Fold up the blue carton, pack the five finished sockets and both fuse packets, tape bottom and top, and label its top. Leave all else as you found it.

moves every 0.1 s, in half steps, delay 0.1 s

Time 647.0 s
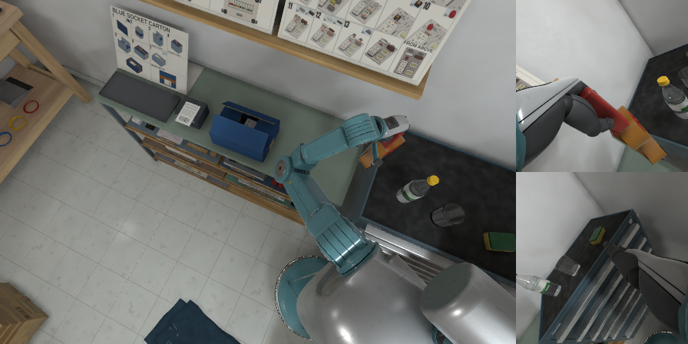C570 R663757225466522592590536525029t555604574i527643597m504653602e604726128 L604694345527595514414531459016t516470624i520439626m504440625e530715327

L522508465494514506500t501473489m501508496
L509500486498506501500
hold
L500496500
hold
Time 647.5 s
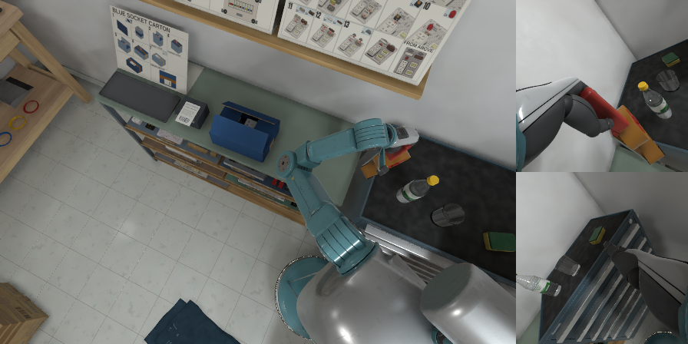C570 R663757225466522592590536525029t555604574i527643597m504653602e603726128 L608695338524597509409526466016t515470624i520440626m505439625e532713329

hold
hold
B500502500
B498506501
B496511501
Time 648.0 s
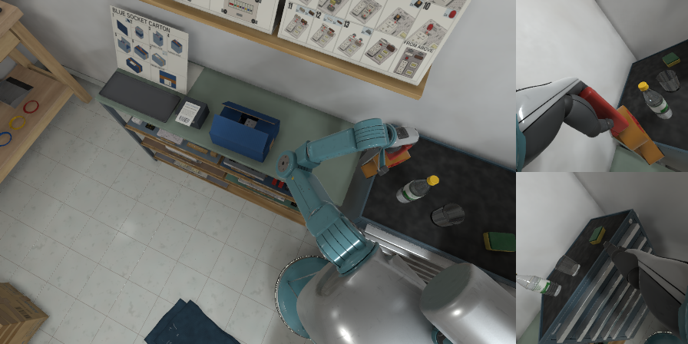C570 R662757225466522592590537525029t555604574i527643597m504653602e603726128 L608695338524597509409526466016t515470624i520440626m505439625e532713329

L496498500 B494518502
Lt503473491m500509496 B493524502
B491530503
B489535503
B487541504
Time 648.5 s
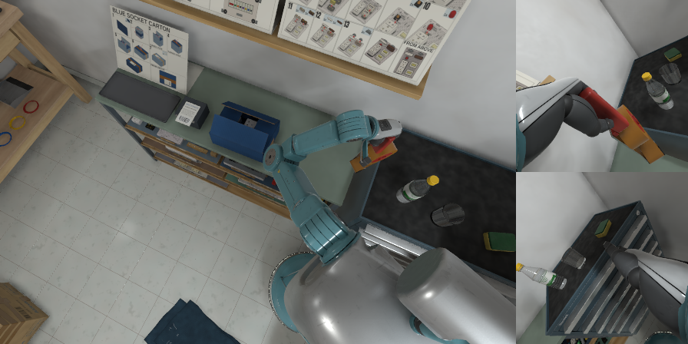C570 R651757233465522591589537526029t555604574i527643597m504653602e595726134 L596696345524597510410526465016t515471624i520440626m504439625e522713335

B486545504
B484550505
B483554505
B482557505
B481560506
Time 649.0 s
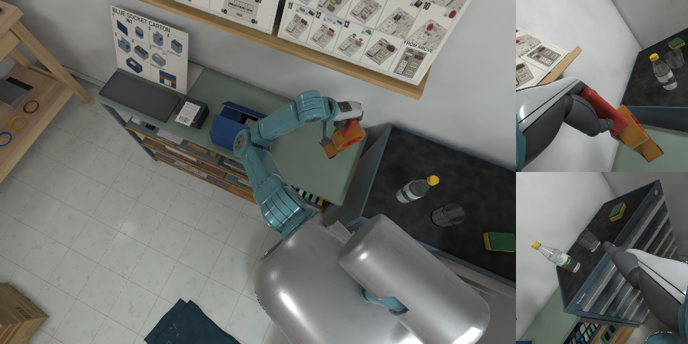C570 R627757249464522591589536527029t555604574i527643597m504653602e573726148 L570696360524597510410526464016t515471624i520440626m504439625e497713348

Lt504473490 B480563506
B479566506
B479568506
B478569507
B478569507
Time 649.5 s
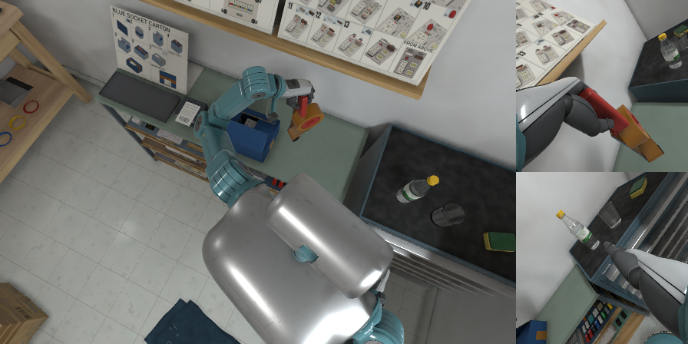C570 R594757269461522590588536529029t555604574i527643597m504653602e543726167 L534696379523597511411526462016t515471624i520440626m504439625e462713365

B478569507
B478569506
B479568506
B479566506
B480564506
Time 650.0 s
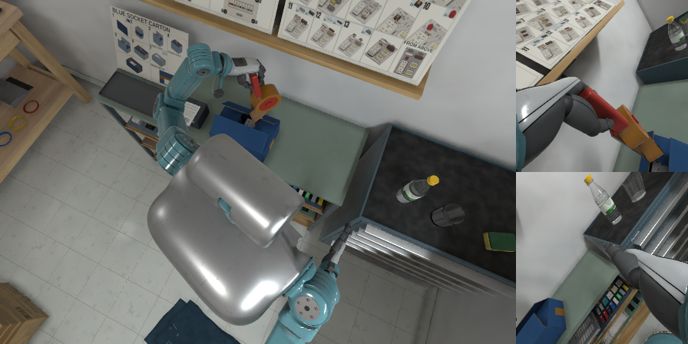C570 R559757290459522589588536531029t555604574i527643597m504653602e511726187 L496696399523597511412526460016t515471624i520440626m504439625e425713382

B480561506
B481558506
B483555505
B485551505
B486547505
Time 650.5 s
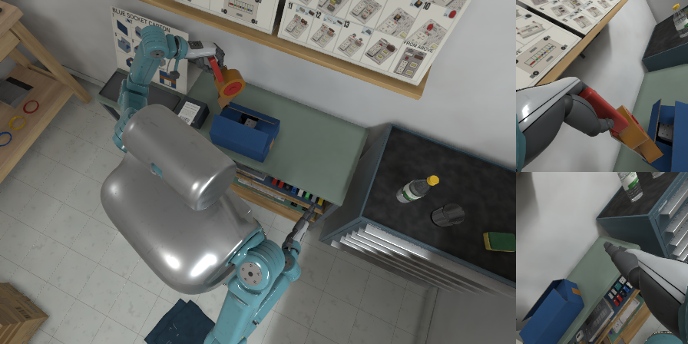C570 R529757307457522588587536533029t555604574i527643597m504653602e482726203 L464695414523597512413526458016t515471624i520440626m504439625e392713397

B487542504
B488536503
B490531503
B492525502
B494519502
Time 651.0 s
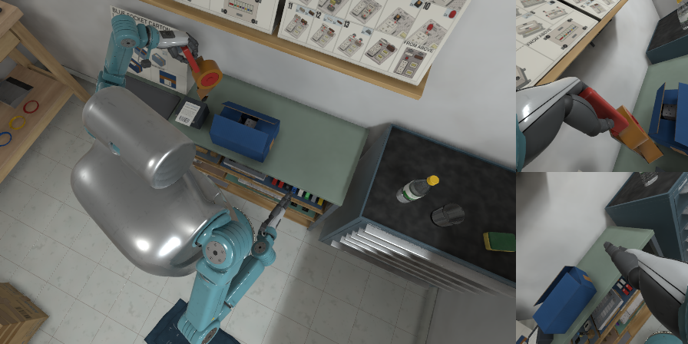C570 R509757318456522587587536534029t555604574i527643597m504653602e462726214 L443695424523597512414526456016t515471624i520440626m504439625e370713406

B496514501
B498508501
hold
hold
hold
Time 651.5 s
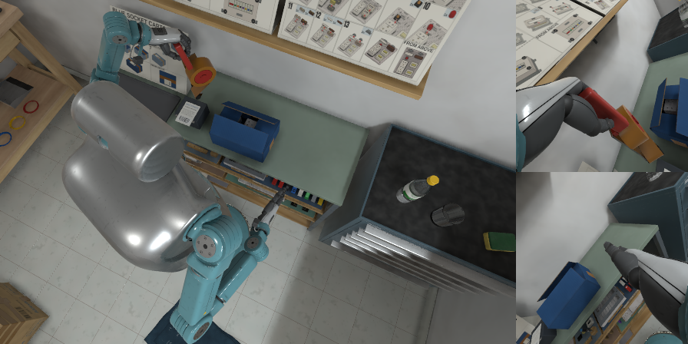C570 R504757321456522587586536535029t555604574i527643597m504653602e457726217 L438696427523597512414526456016t515471624i520440626m504439625e363713409

hold
hold
hold
hold
R504502512501496493500
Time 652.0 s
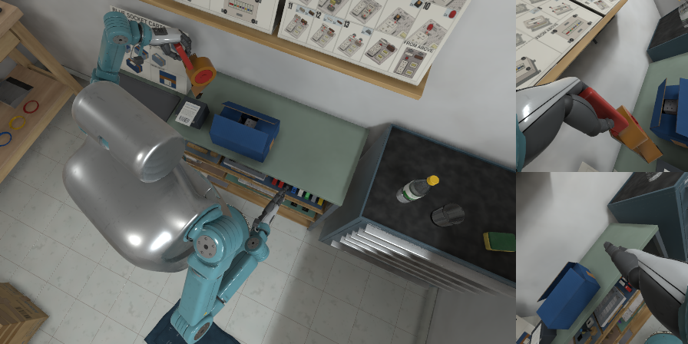C570 R505757320456522587586536535029t555604574i527643597m504653602e457726217 L438696426523597512414526456016t515471624i520440626m504439625e363713409

R504504529500488484500
R497506554500478470500
R486510571501472459500
R476510583501466452500
R472510588502464449500
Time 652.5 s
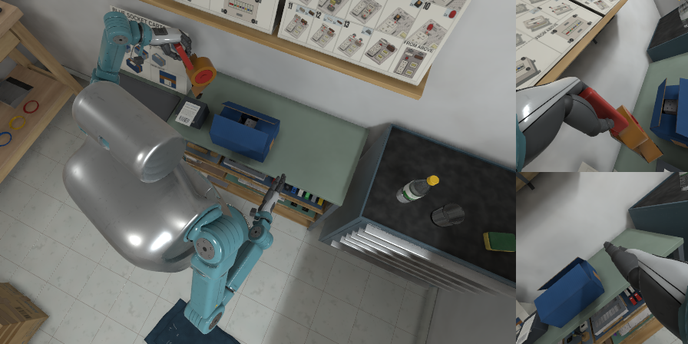C570 R503759332448532579586516549029t555604574i527643597m504653602e464733222 L438696426523597512414526456016t515471624i520440626m504439625e363713409

R476512590501462447500
R478512591501462447500
R478512591500462445500
R477512592500464445500e556534583
R477512592501464447500e554528589 Lt505473490i500521491
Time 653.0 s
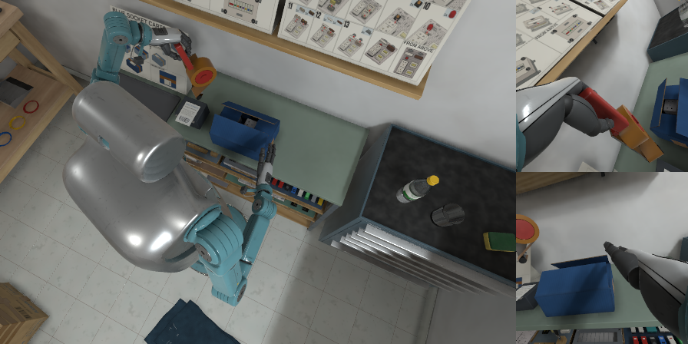C570 R497763355446558561562479575029t555604574i527643597m504653602e481745238 L438696426523597512414526456016t515471624i520440626m504439625e363713409

R478510594503462446500e556520592
R477510592503462446500
R477510592501462447500 Lt503472489i496519492
R474512591501462447500
R474512591501464447500e557484603
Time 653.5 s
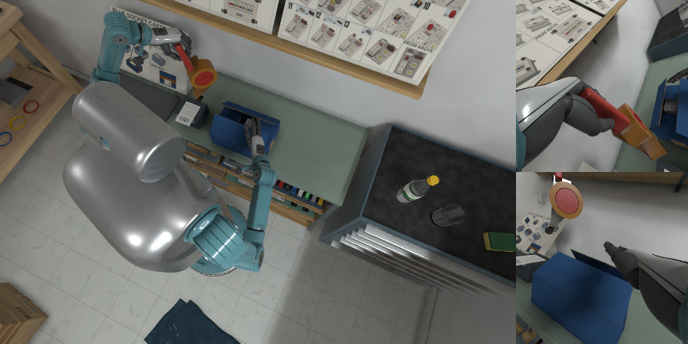C570 R491767379461580546518458589029t555604574i527643597m504653602e495749262 L438695426523597512414526456016t517471624i522440626m504439625e363713409

R475514588502464449500e558474600 Lt503473490i499521491
R475516581501466452500e545470596 L502498499i500522490
R478524561503474462500 L510500502501506497500
R481534537502482474500 L521502505501514493500i497520491m500510495
R488546511501490486500 L536504499501524488500i494517493
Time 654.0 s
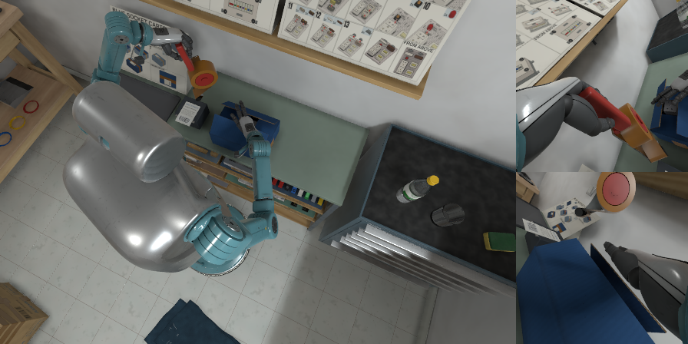C570 R486773398485591539475458587029t555604574i527643597m504653602e507744287 L439696427524596512413527459015t516470624i527441626m504439626e363713409

R492552493 L550508487501534486500
R492554481 L557510467502540483500t507475490i494519492m501507497
R490556478 L559512450502542483500i496521491
R490556478 L558512439502544483500
R491558480 L556512436500544482500e543536484
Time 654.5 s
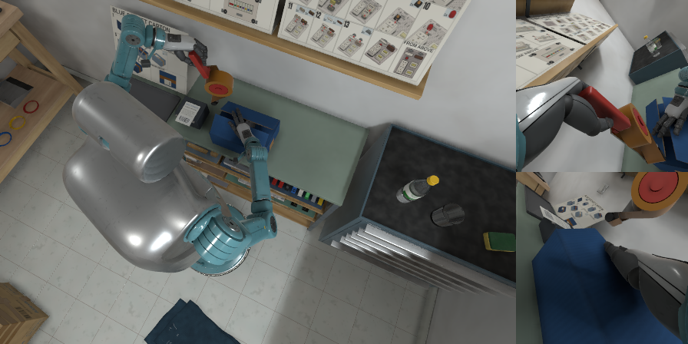C570 R484786396487591540471458586030t555604574i527645595m504653602e506744287 L453699419538593503408538488014t515469624i524440626m503441624e370720407

R494556480i500498503 L556512439500544482500e548536483
R495554482i501498504 L556512443501544481500
R495542487i501496505 L555512450501542481500
R498528492i501494508 L553510458500538484500
R499520494t502499501i501494508m501496504 L541508471501528488500t507475490i494521490
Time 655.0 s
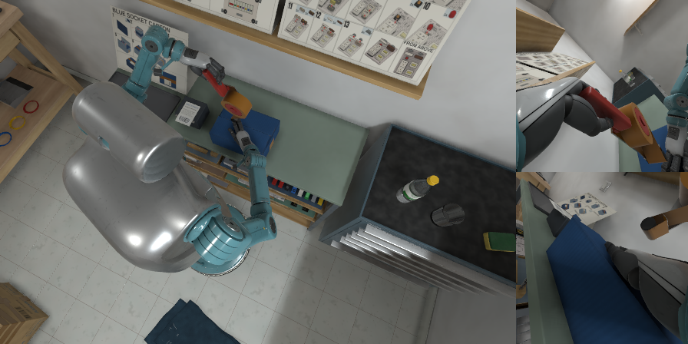C570 R482795394486590541472457586031t554605573i526646593m504656599e506744285 L468702404549586486417551523013t515469624i526440626m504441624e382728404

Rt503498502m501496505 L527504483500518491500
Ri502495505 L511500492499510494500
Rt503498502i502494506 Li501524489m501504498
Rt503498502m501495506 Lt500474490m501502499
Rt503498501i502495505
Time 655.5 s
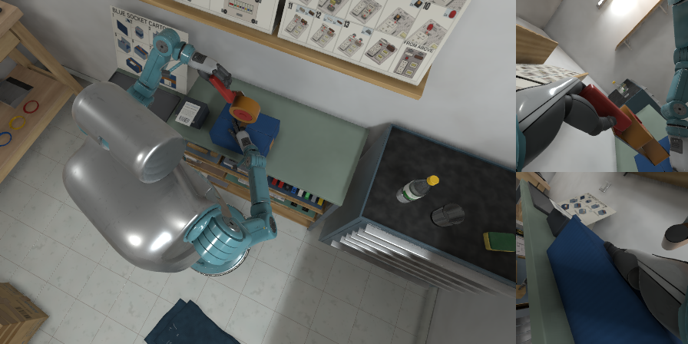C570 R482795394486590541472457586030t556604574i526644596m504655600e506744285 L473703400551584481423554533013t522470624i517439625m504445623e388729403

Rt503498501i502494506
Rt502499501i502496504 L506498499t497474490i503524489m501500500
R500518491m501496505 L518500495499500503500
Ri501496503 L541502487501500506500t496474490
Rt502499500i501496503m501496504 L565506481504500512500t500474490i497522491m500502499
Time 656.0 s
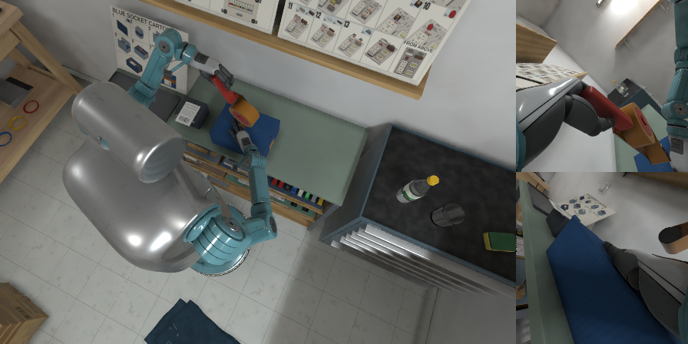C570 R482795394486590542472456585030t557603575i527643597m504654601e506744285 L476704399549585481422553533013t515469624i524440626m505444624e389729403

Rt501499500i502496502m501497503 L584508475507500512500t506474490i495520491m500503498e578482510
Ri502497501 L595510470508500514500t511475491m500504498e591478506
Rt500500501i502498501m501495505 L600510467506498515500e596474501
Ri501496502 L601510469507498517500e594468497
Ri500495503m501494506 L600512467508500519500t510474490i496522490m500502499
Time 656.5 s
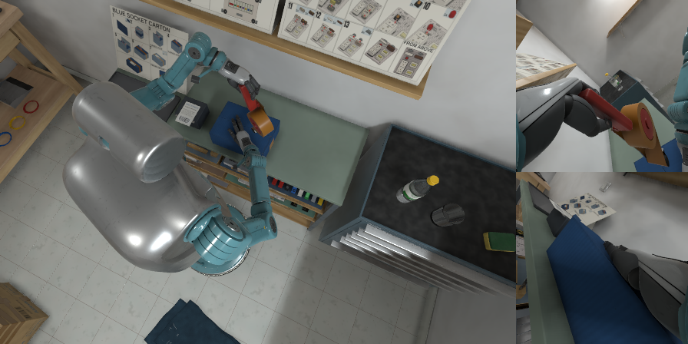C570 R482796394486590541472457586030t556604574i528644595m504655600e506744285 L498707392537592486415539536012t512469623i523440626m504444624e409724406

Ri500495504m501494507 L600512467509500518500
Ri500497503m501494507 L601514464510500519500e584438496
Ri500497504 L600516462509500520500t503474490i503525490m500497502e579420503
Rm502493508 L596520467510498522500t498475490i503527488m500494503e582424488
Ri500497505 L590528473510498524500e585436464
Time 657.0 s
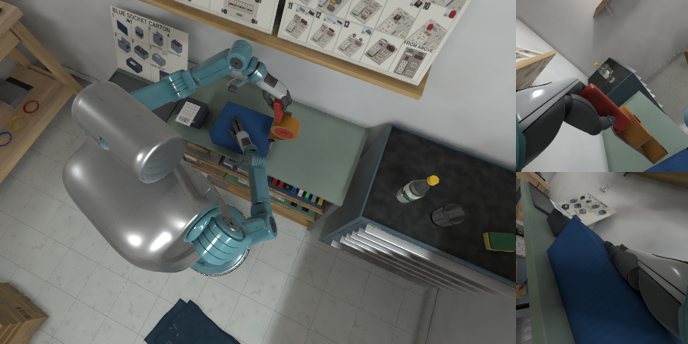C570 R482795394486590541472457586029t556604574i527643595m504655600e506744285 L523712384518598494410519539010t521468624i515438625m504448622e432709404

Rt500499502m502492508 L576542477510500524500e577444457
Ri500496505 L559560487510500524500t500475490i498525488m500499500e562448463
Ri500494506 L538574500511500521500t502476491i496524490m501506497e542460473
Rt501498502i500496505 L523578508508500516500e525474482
Rm502493508 L508568511505500509500t507476491i496524490m500504498e509488495
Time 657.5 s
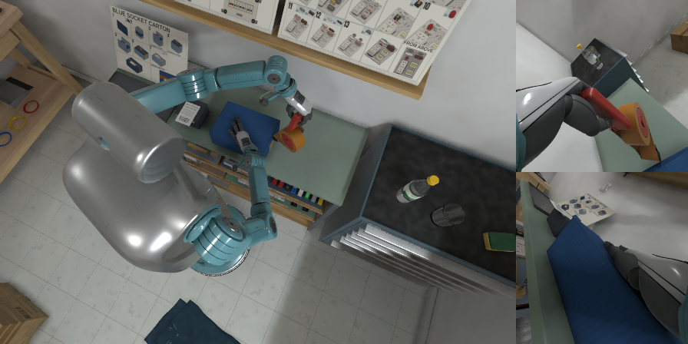C570 R482795394486590542472456585029t556604574i527643596m504654601e506744285 L538727380496600504408495540012t513468624i522439626m504444624e449695395

Rt500498502m502493508 L500548509e498496505
Ri499496505 L497526506i499525488e494498510
Rt500499502 L497510504
Rt503498501
Ri499497504 L500498500i499525489m501500500
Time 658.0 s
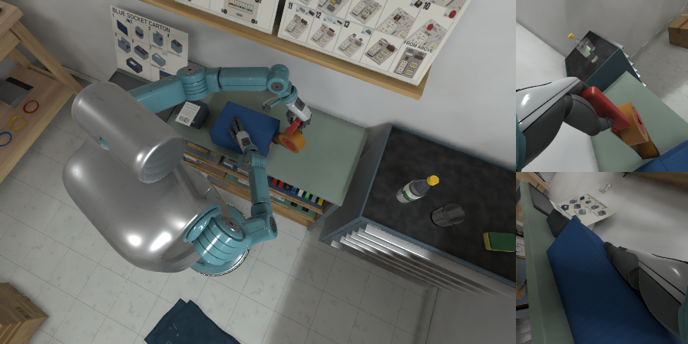C570 R482795394486590542472456585030t555603575i527643597m504653602e506744285 L538736382494600505408492539012t516469624i521439626m504446623e450694396

Rt502499501m502493507
Rt504498501 L500498500501500502500
Rt503499501i499498503 L498498492
Rt500500501 L493496483e498492508
L488498477e494490514
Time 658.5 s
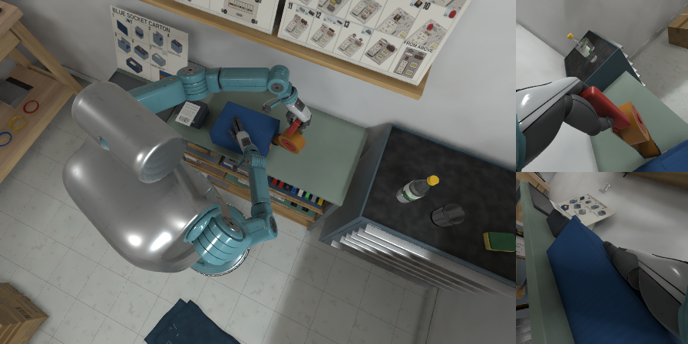C570 R482795394486590542472456585030t557603574i527644597m504654602e506744285 L538737381493600505409491539012t516469624i521438626m504446623e450694395

Rm502492508 L482496480500502504500
Rt499499502i500497504 L474496494502502508500
Rt500499502 L467494506503500510500
Ri500496504 L459494517505500513500
Ri500497503 L459494517505500513500
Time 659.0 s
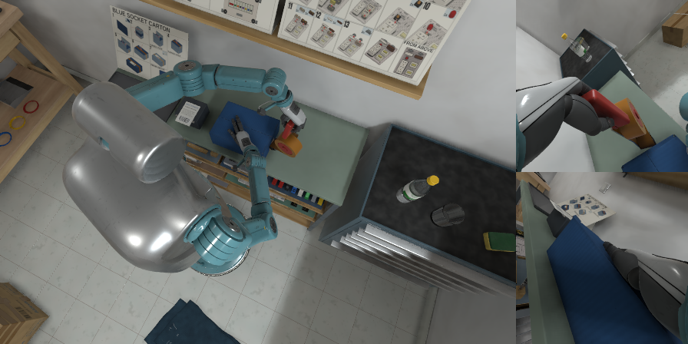C570 R482795393486590542472456585030t556603575i527644597m504653602e506744285 L531736379488599507409486540012t517469624i521439626m505446623e447692399

Ri500496504 L466494516505500513500
R500520496492498498500t501499500i500497502 L471498513504500512500
Ri500497502 L481498510503500510500
Rt499500500i500498501 Lt501476490i499526489
Ri500498501m502493507
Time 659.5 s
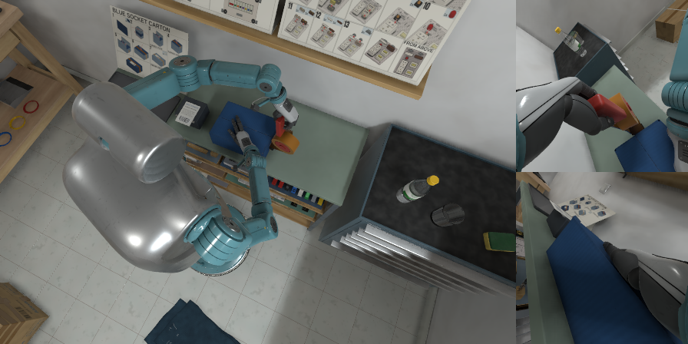C570 R482795394486590542472456585030t556603575i527643598m504653602e507744285 L525735382482598509410480540013t517468624i521436626m505444624e443692403

Ri500498500
Ri500499499 Lt506479492m500503499
R499518494t499500500i500499499m502493507 Lt509480492i490522490m500505497
Ri500498500
R499512494i500497501 Lt510480492i489523489
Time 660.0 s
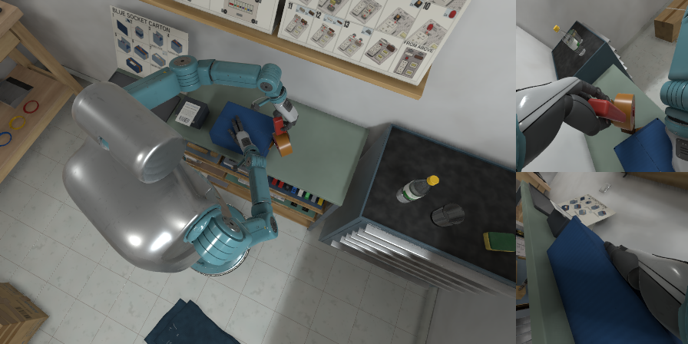C570 R482795394486590542471456585029t555604574i527644595m504654601e507744285 L524735382481598510411478539008t512465623i530439626m504444623e443691403

R500504491t501500501i500498501
R499488485491500496500 Lt511480492i489525488
R499470480491500496500t500500501i501499502m502493508
R502452474489502497500i501498503m501493507
R504444466489502497500m501495505 Lt510477491i496527488m500502500
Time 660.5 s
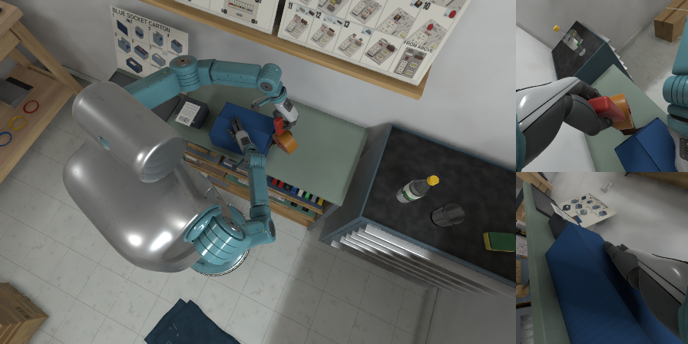C570 R482790391487592538471460587028t556604575i527644594m506650605e505745283 L524735382481598510411479540011t516468624i522437626m504446622e444691403

R507438453486504496500t501500500m500497504
R506436443486504494500i500498504m500498503
R509438436485506490500t499500500m499497503 Lt504476491i501527489m500498501
R513448432487508484500i500498503m499504495
R518462427490508478500i499501500m499507492e493504449 Lt501476491
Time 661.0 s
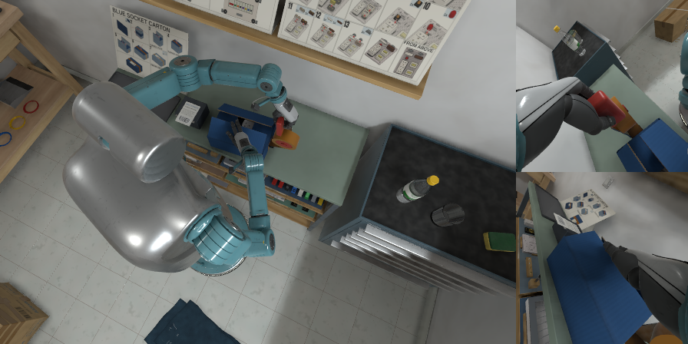C570 R484775377495596528472472592025t555604575i527642598m506646610e505747273 L524735382481598510411479540011t520468624i516437626m504449621e443691403

R524474422493510470500m499506494
R525480416493510465500t501500500i500502498m499503496 Lt500477491
R525484416492510464500
R525488423495510469500 Lt499477491
R525490432498512479500
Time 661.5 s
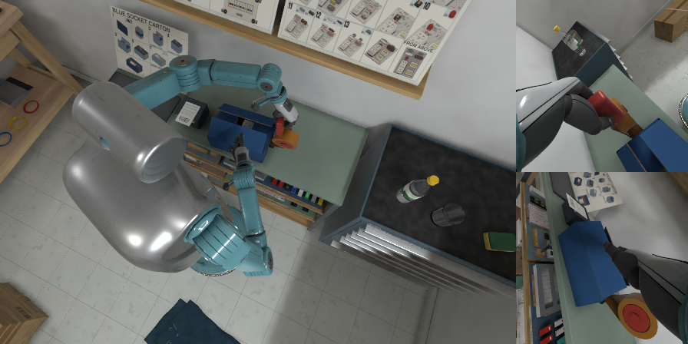C570 R492769356523595521474485595029t556604575i527643597m504653602e503747258 L524735382481598510411479540011t519468624i515436626m504448622e443691403

R523496449503514494500
R520502465507514510500 Lt498477490i504528488
R516506478512514523500
R517508484513514529500
R515510485514514531500
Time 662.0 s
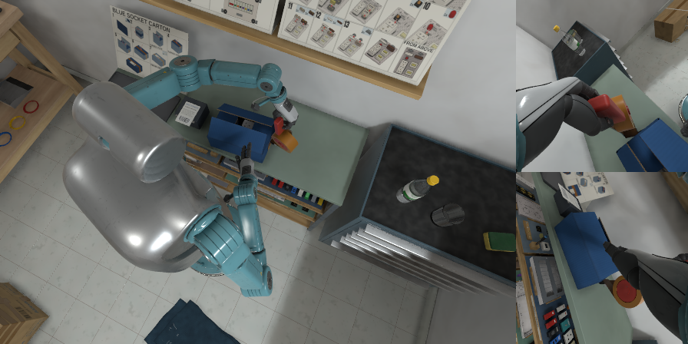C570 R497769346521595524487478597030t556604575i527643597m504653602e502743243 L524735382481598510411478540011t514468623i523438626m504446622e443691403

R515510485514516531500
R515510485515516533500 Lt506477491m500502499
R516510487515516533500 L500498500503500501500
R516512487514514531500
R515512485514514531500
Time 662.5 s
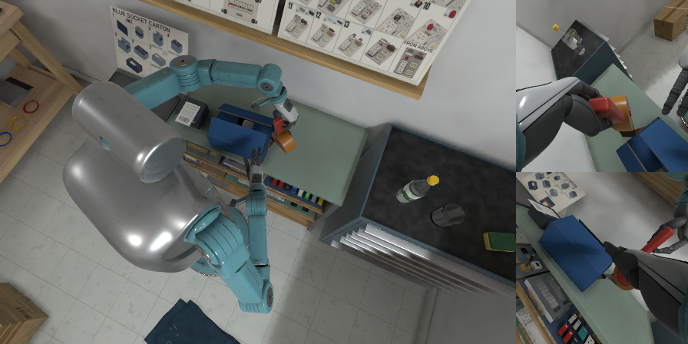C570 R500771343497594535509465593030t556604575i527643597m504653602e502738232 L524735382480597511411478539011t512468623i524438626m504445622e444691403

R515512485515516533500 Lt507477492
R515512485515516533500
R513512486514514531500
R513510486516514530500 Lt508477491
R517508489514516531500
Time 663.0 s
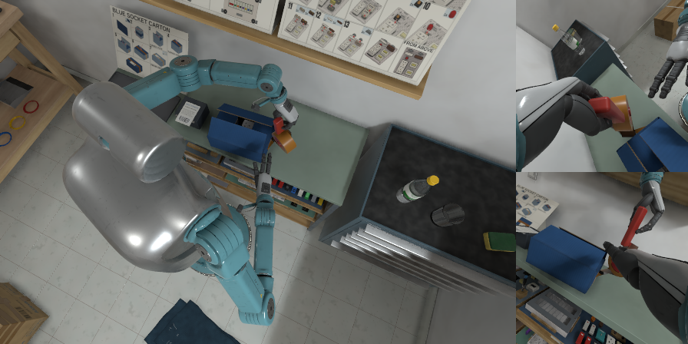C570 R503774340477584549532459585030t556604575i527643597m504653602e503733225 L524735382480597511411478539011t513468624i524438626m504445622e444691403

R524504494514516531500
R532496501514514531500
R541486510515514533500 Lt509477491i495527487
R550480517515516533500
R551478518514516531500
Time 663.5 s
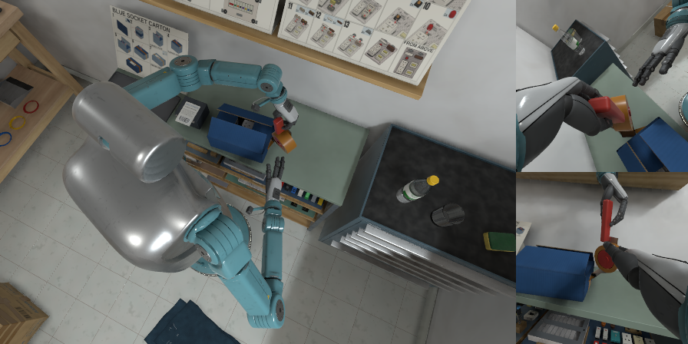C570 R511772340463568564554460574030t556604575i527643597m504653602e510729223 L524735382480597511411478539011t513468624i524438626m504446622e444691403

R551476518514516531500
R552476520514514531500
R552476520514514531500 Lt510477491i495528487
R552476520516516530500
R551476518517516532500
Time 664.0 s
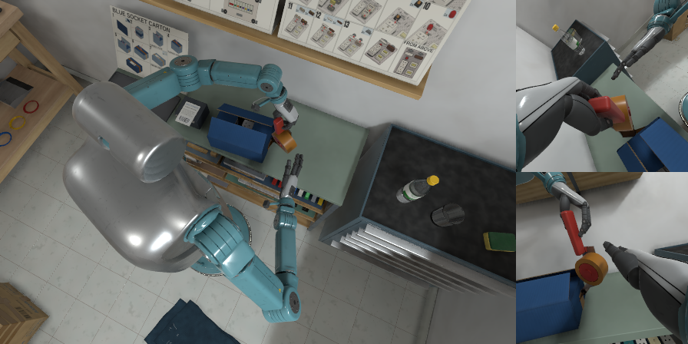C570 R524765346456547577574470561030t556604575i527643597m504653602e521725228 L524735382480597511411478539011t514468624i524438626m504446622e444691403

R549478519515516533500
R548478517514514531500
R543480518513514529500
R535484515510512522500
R524488512508508514500 Lt510476490m501500500
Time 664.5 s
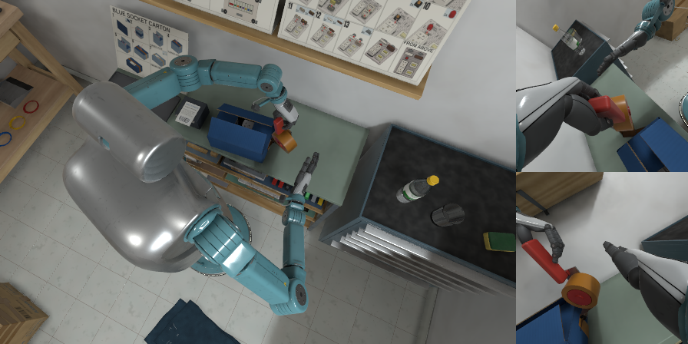C570 R537759351457524587587485547030t556604575i527643597m504653602e526724233 L524735382481597511411478539011t514468624i524438626m504446622e444691403

R514494506505504509500
hold
hold
R497500499
hold
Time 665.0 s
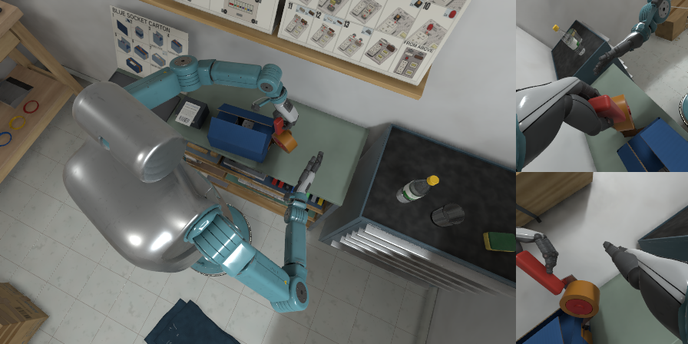C570 R539757352458519589589489544030t556604575i527643597m504653602e526725234 L524735382481598511411478539011t516468624i524438626m505446622e444691403

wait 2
Rt506497501i499497503m500499501
Rt520478513i498490511m500491508
Rt520449532i496475522m500480516 Lt510476490i496528487
Rt494422545i495468523m500464520
Rt451410538m500464515
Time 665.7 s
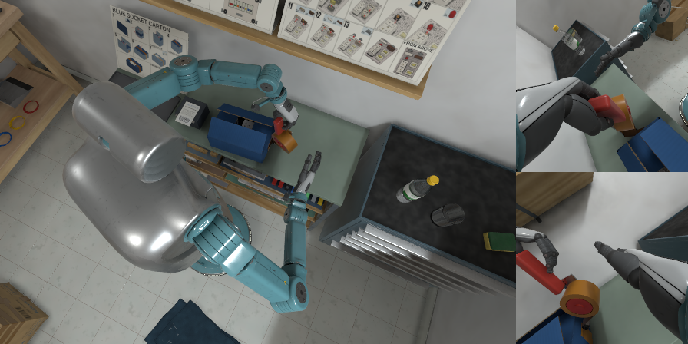C570 R539757352458519589589489544039t574584587i525633608m504644610e526725234 L524735382481598511411478539011t516468624i523438626m505446622e444691403

Rt446434520i498485508m500475508 Lt506475490i500527488m500499501
Rt458465504m500488502
Rt481482497 Lt502476490m500498501
Rt490491497
Lt501476491
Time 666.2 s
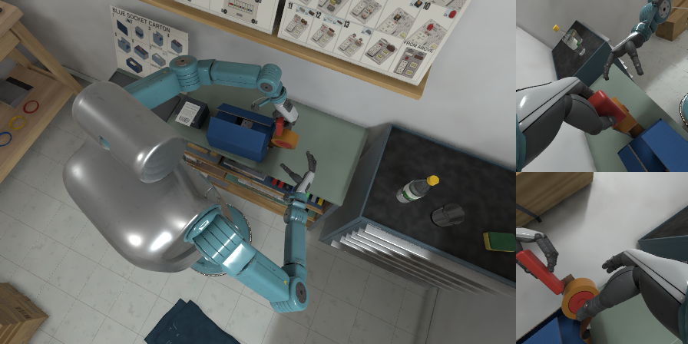C570 R539757352458519589589489544096t520493625i521606624m504606625e526725234 L524735382481598511411478539011t521469624i517437626m505448622e444691403

hold
Lt500476491i503526489
hold
Lt499476491i503527488
hold
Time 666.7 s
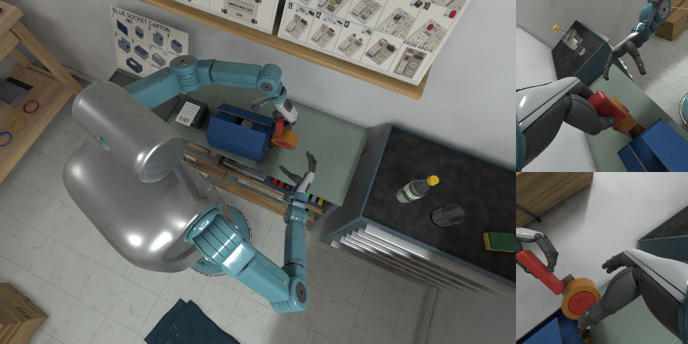C570 R539757352458519589589489544096t515488623i521606624m504606625e526725234 L524735382481598511411478539011t520469624i516437626m504447622e444691403

hold
hold
hold
hold
hold
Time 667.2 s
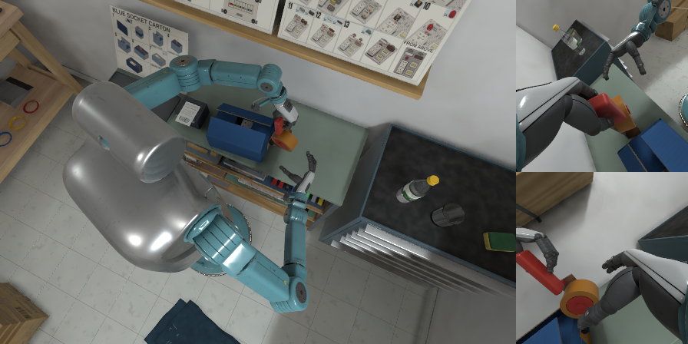C570 R539757352458519589589489544096t515488623i521606624m504606625e526725234 L524735382480597511411478539012t516469624i521438626m505446622e444691403

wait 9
Lt502476491i498528487
hold
hold
hold
hold
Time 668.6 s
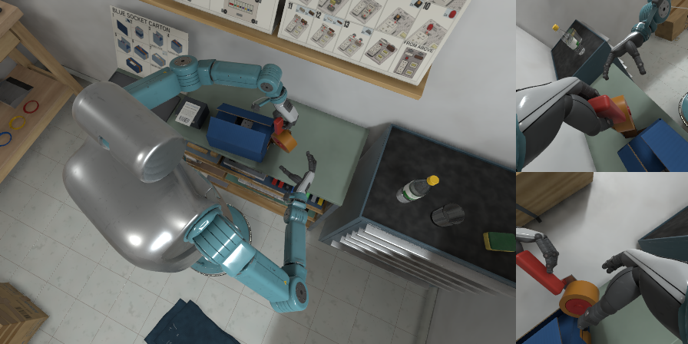C570 R539757352458519589589489544096t515488623i521606624m504606625e526725234 L524735382480597511411478539012t514469624i523438626m505445623e444691403

hold
hold
hold
Lt506477491m500501500
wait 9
Lt507476491
hold
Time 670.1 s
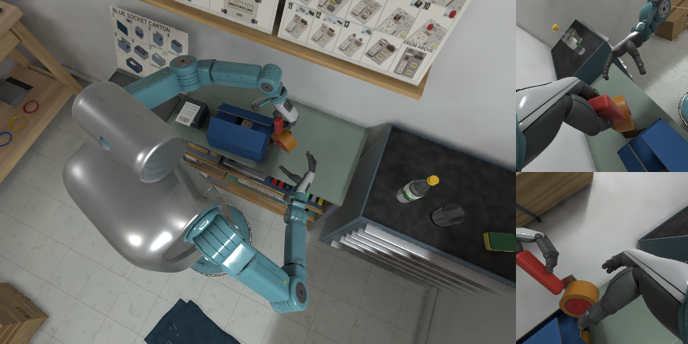C570 R539757352458519589589489544096t515488623i521606624m504606625e526725234 L524735382480597511411478539012t515469624i523438626m505445623e444691403

hold
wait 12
Lt508476491m500501499
hold
hold
Lt509477491m500502499
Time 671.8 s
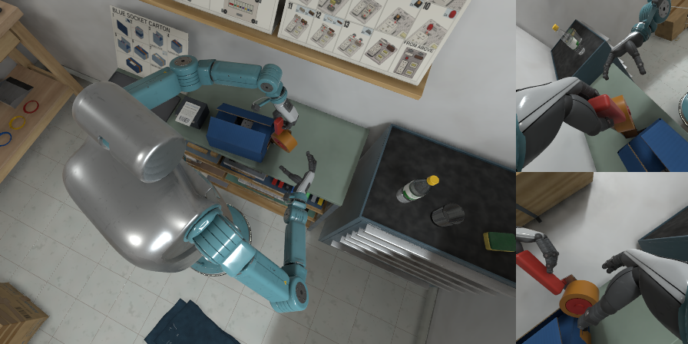C570 R539757352458519589589489544096t515488623i521606624m504606625e526725234 L524735382480597511411478539012t516469624i523438626m505446622e444691403

hold
hold
hold
hold
hold
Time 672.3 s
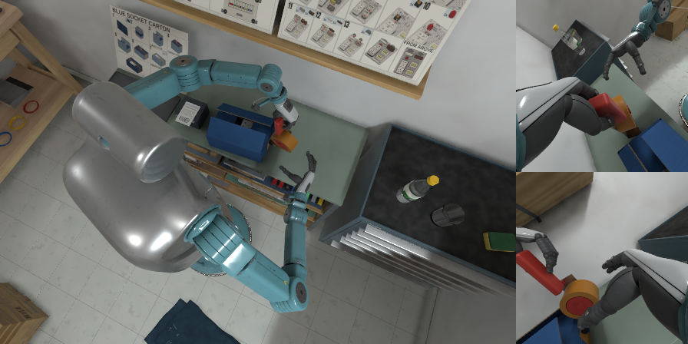C570 R539757352458519589589489544096t515488623i521606624m504606625e526725234 L524735382481598511411478539011t518469624i523438626m505448621e444691403

hold
hold
hold
hold
hold
hold
hold
Lt505476491
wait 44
Lt505477492
hold
hold
hold
hold
hold
hold
hold
hold
hold
R501498506500496500500
R505498513501490497500
R510500524501480497500
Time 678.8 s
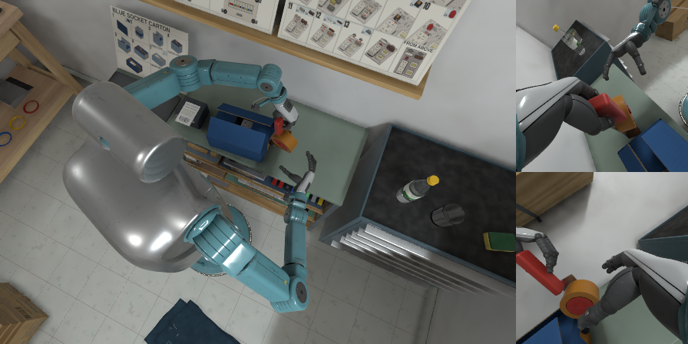C570 R539757352457519588589489545096t515488623i521606624m504606625e527725235 L524735382481598511411478539011t518469624i523438626m505448621e444691403

R516500534501474497500
R519500540500468496500
R518500542502466495500
R512500544500468496500
R501502545498472496500
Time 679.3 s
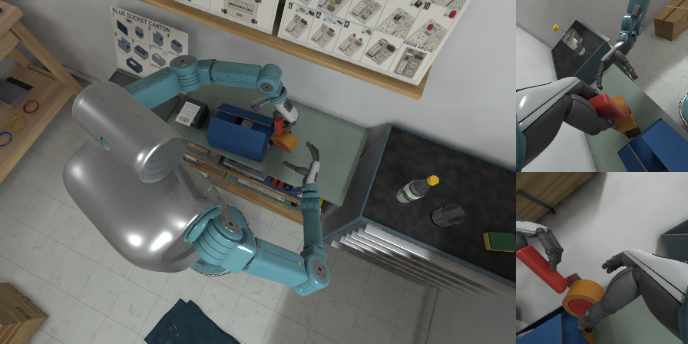C570 R542757361439519576575485564096t515488623i521606624m504606625e541716250 L524735382481598511411478539011t518469624i523438626m505448621e444691403

R485504544499480498500
R471508543499488498500
R463510540
R461510537
R463510533
